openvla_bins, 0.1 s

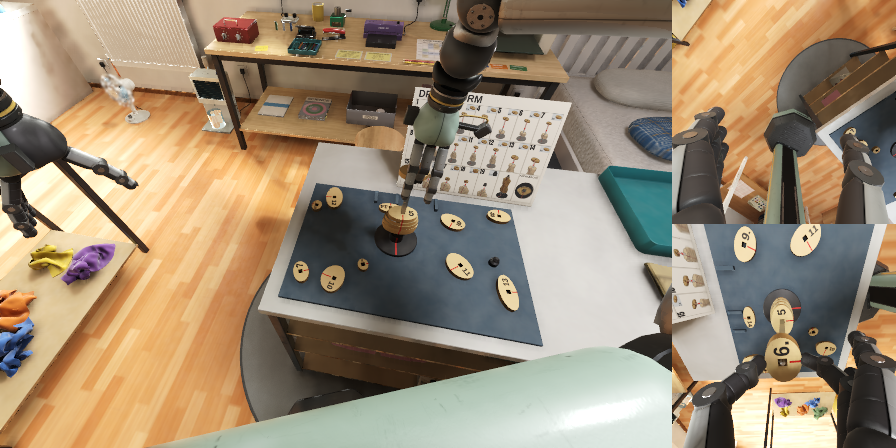R 170 -117 609, -11 60 79, -13 78 -61, 37, tips 0 -29 145, 23 78 145, 0 26 146, -23 79 145. L -425 -40 474, 0 61 79, 82 -45 35, 126, tips 0 76 145, 23 -74 147, 0 -74 147, -23 -74 147. Base. Camera 681, 0 -61 -79

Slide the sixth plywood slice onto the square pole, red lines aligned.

128 133 134 129 124 131 46 128 128 128 128 128 128 128 128 128 128 128 128 128 128 128 128 128 128 255 128 128 128 128 128 128 128 128 128 128 128 128 128 128 128
